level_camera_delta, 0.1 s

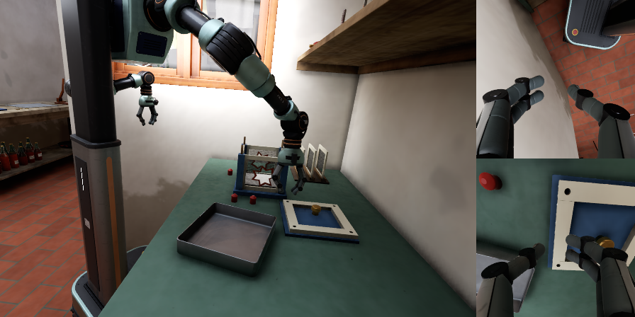R 199 334 796, 2 99 -11, 100 -1 5, 27, tips 0 -23 144, 12 22 146, -12 21 146. L -485 232 1369, 0 100 3, -55 3 -84, 32, tips 0 25 145, 12 -24 147, -12 -24 147. Base. Camera 437, 2 28 96, 100 -7 0

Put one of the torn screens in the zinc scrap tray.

R488469521488486504496t500502501i500498501m500499501 L500500500500500500501t500500500i500500500m500500500 B500500500
